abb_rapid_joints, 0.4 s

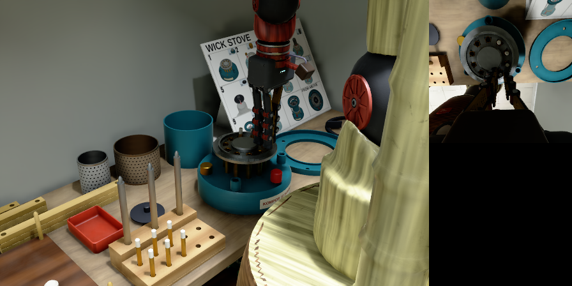R joints 39 8 32 112 1 27 -35, 377 -278 140, 1 0 -100, -9 -100 0, 14. Torso joints 270. Camera -80 435 564, 57 -68 -46, -77 -64 -1
MoveAbsJ [39.1,8.4,31.9,112.1,0.8,26.7,-34.9], vmax, fine, tool0;
g_MoveTo 13.7;
Set_torso [269.5];

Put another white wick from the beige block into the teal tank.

MoveAbsJ [37.1,3.5,30.1,115.0,0.6,30.5,-32.7], vmax, fine, tool0;
g_MoveTo 17.7;
